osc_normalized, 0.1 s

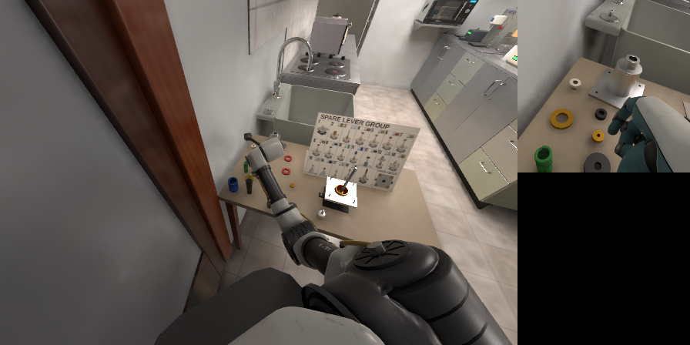R 597 -340 97, 28 23 -93, 63 -78 0, 30, tips 16 16 107, 16 78 108, 6 44 74, -10 40 66, -22 39 60. Base. Head -29 46. Camera 85 -42 672, 58 -33 -75, -48 -88 2

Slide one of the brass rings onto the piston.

[-0.020, 0.102, -0.093, 0.006, 0.000, 0.092, 0.38, 0.000, 0.000, 0.000, 0.000, 0.000, 0.000, 0.000, 0.000, 0.000, 0.000, 0.000, 0.000, 0.000, 0.000, 0.000, 0.000, 0.000, 0.000, 0.000, 0.000]
